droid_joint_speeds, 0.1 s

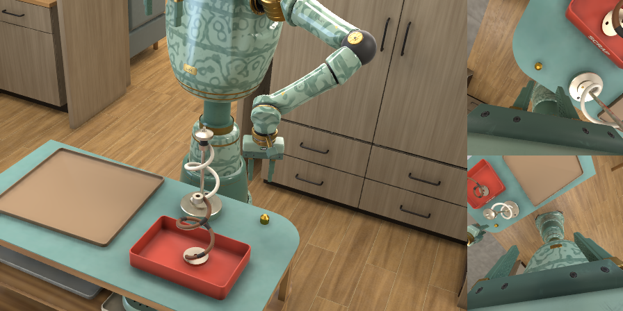R joints 123 10 -90 108 -91 103 -115, 284 24 518, 0 0 -100, 0 -100 0, 110. L joints 58 83 -95 115 86 -68 97, 286 423 162, 0 1 -100, 64 -77 -1, 44. Torso joints 512. Base. Camera 1405 1222 1108, -66 -53 -54, -66 75 6

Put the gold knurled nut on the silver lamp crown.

[0.00, 0.00, 0.00, 0.00, 0.00, 0.00, 0.00, 0.00, -0.32, -0.30, -0.12, -0.62, -0.17, 0.57, -0.24, 0.60, 0.000, 0.000, 0.000, 0.00]
